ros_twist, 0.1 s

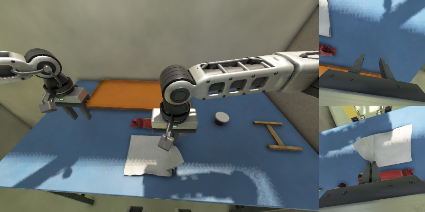R 315 -30 115, 0 -4 -100, 1 100 -4, 3. L 400 310 111, 0 0 -100, 1 100 0, 44. Base. Camera 121 3 460, 70 3 -71, 4 -100 0

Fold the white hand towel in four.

right_twist: {linear: {x: 0.004, y: 0.213, z: -0.029}, angular: {x: -0.17, y: 0.01, z: 0.00}}
right_gripper: {position: 0.000}
left_twist: {linear: {x: 0.000, y: 0.000, z: 0.000}, angular: {x: 0.00, y: 0.00, z: 0.00}}
left_gripper: {position: 0.044}
cmd_vel: {linear: {x: 0.000, y: 0.000}, angular: {z: 0.00}}
